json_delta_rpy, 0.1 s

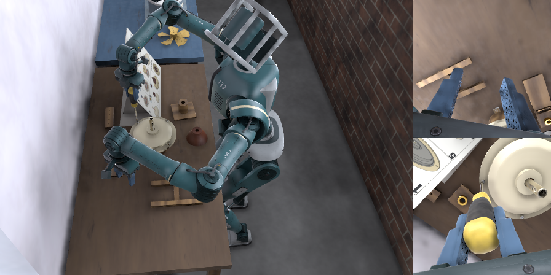R 481 -34 263, 0 1 -100, -87 50 0, 29. L 455 391 282, 0 -1 -100, 81 -58 1, 46. Base. Camera 221 1126 1371, -3 -64 -76, -100 1 3

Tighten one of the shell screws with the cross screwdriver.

{"right": {"position": {"x": -0.7, "y": -1.1, "z": 0.0}, "rotation": {"roll": 0.3, "pitch": 0.1, "yaw": -12.3}, "grip": 0.00}}
